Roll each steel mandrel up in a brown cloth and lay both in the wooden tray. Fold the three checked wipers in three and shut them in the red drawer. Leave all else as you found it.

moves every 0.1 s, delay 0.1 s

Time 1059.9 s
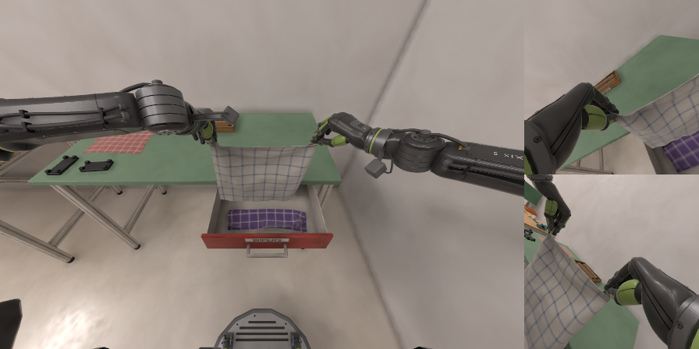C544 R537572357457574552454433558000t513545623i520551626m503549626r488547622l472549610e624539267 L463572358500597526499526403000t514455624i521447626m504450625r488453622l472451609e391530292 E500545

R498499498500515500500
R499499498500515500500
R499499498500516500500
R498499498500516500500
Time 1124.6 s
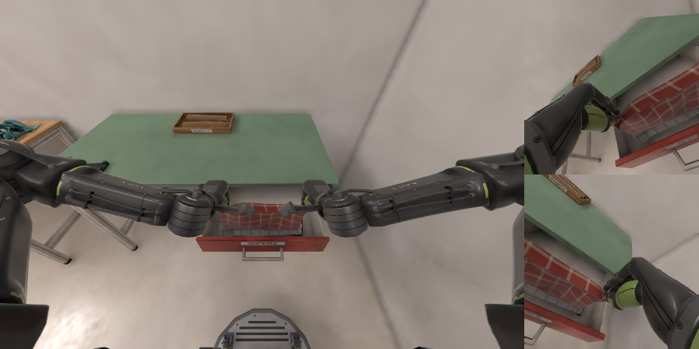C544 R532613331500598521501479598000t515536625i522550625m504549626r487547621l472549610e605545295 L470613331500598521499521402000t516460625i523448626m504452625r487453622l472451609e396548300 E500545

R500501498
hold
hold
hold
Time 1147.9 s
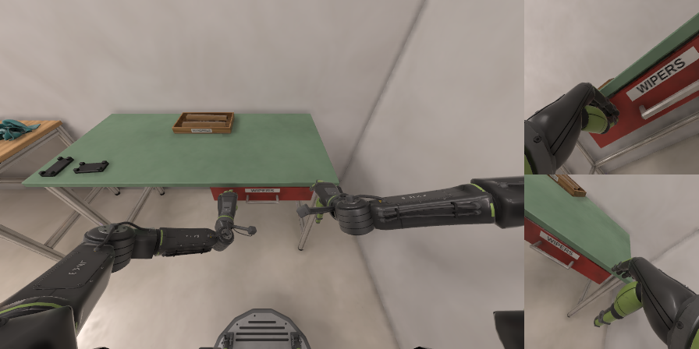C544 R544623338500597524501476597096t515489623i521603625m504605625r488603622l472603603e612551288 L469657371501568573499573432000t514459624i521449626m504449625r488449622l472447609e411600293 E500545

hold
Rl501500500 L500499498
hold
L500499499
hold
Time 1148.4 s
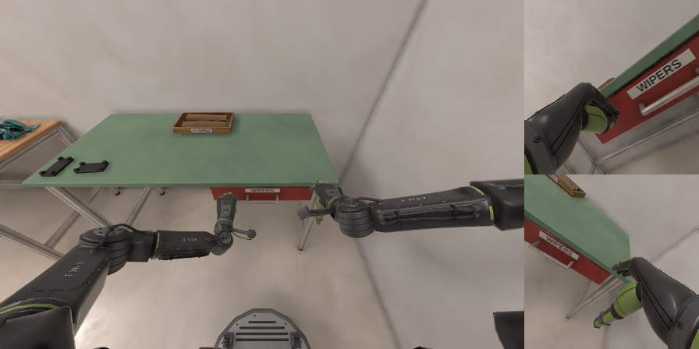C544 R544624338500597525501475597096t515488623i521606624m504606625r488606622l472604602e612552288 L469657368501568573499573432000t514459624i521449626m504449625r488449622l472447609e409600291 E500545

hold
R499499500 Lt501496500
hold
R499499499 Lt501496499
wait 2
R501501499501500500500 L499498490t501499499i500501499m500498500r500498501l500498501
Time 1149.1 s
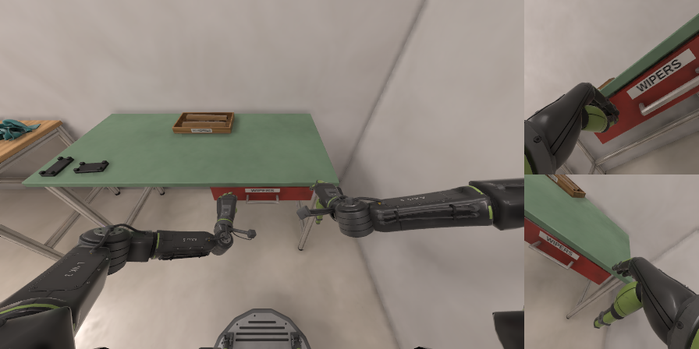C544 R544624339500597525501475597096t515488623i521606624m504606625r488606622l472604602e612552288 L469657368501568573499573432000t515458624i522449626m504449625r488449622l472447609e409600291 E500545

R502503499502500500500 L499497482499500500500t500516503i501486503m500487503r498483504l497486503
R502504498503500500500 L498495479497500500500t500538503i502466503m499459504r499460503l497464500
R502504498503500499500 L498494480496500500500t501547500i500450498m500455502r500451498l500460495
R503504498503500499500 L497493480496500500500t501537496i498462496m500462497r502464496l502471493e489494497
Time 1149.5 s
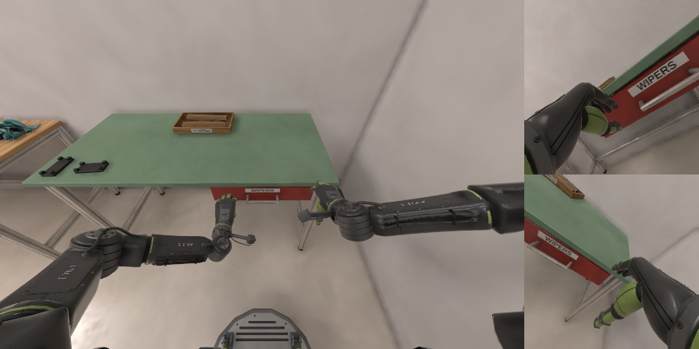C544 R544625338500596528501472596096t515488623i521606624m504606625r488606622l472604602e613553287 L469656361501571571499571429046t515484628i523424629m503421630r486420626l469421612e406600289 E500545

R503504499503500500500 L496491480495500500500i498479495l502487495e488491498
R503505498503500500500 L495488481494500500500l502491496
R503505498504500500500e504509496 L495487481494500500500l501494497
R503504499504500500500e505512494 L494486482495500500500
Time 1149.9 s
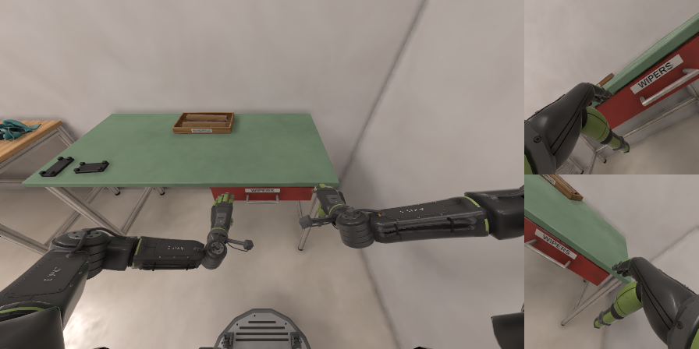C544 R546627338500595532501468595096t515488623i521606624m504606625r488606622l472604602e613556286 L467653354501575566499566425096t515511623i521397625m504394626r488394622l471400605e400596288 E500545

R503503499503500500500e504511494 L494485483495500500500l500498499
R503503498503500500500 L494484485495500500500
R503504498503500500500 L494484486495500500500
R503504498503500500500 L494485487496500500500
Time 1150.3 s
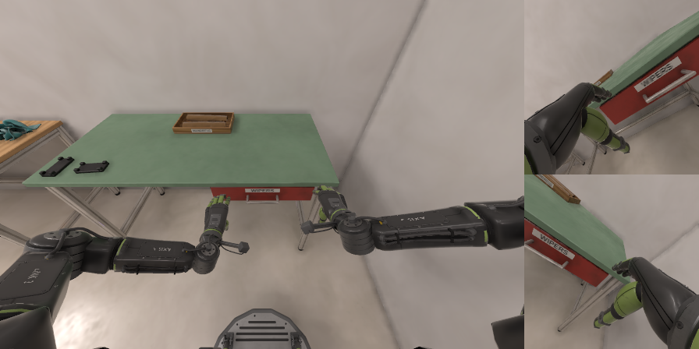C544 R547630338500593537501463593096t515488623i521606624m504606625r488606622l472604602e615560284 L464646346500581559499559419096t515512623i521397625m504394626r488394622l472396602e394592286 E500545

R503503499 L494485488496500500500
R502502499502500500500 L494486489496500500500
R502502499502500500500 L495487491497500500500
L497492495
